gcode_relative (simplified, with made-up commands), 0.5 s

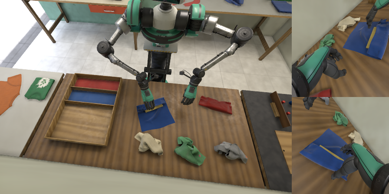R 490 -38 76, -2 3 -100, 87 49 0, 92, tips 15 -6 125, 21 100 125, 4 100 126, -13 101 122, -28 100 105. L 453 207 109, -1 -9 -100, -98 17 -1, 40, tips 14 -19 125, 21 -74 126, 4 -74 125, -13 -74 121, -28 -77 109. Base. Camera 931 -22 962, -47 -5 -88, -12 99 1

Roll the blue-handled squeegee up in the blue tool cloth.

T1 G91 G1 X-4.2 Y27.4 Z-24.6 A-1.4 B-0.4 C-1.5 S91.6
T2 G91 G1 X-12.8 Y18.7 Z2.2 A0.0 B0.0 C0.0 S39.8
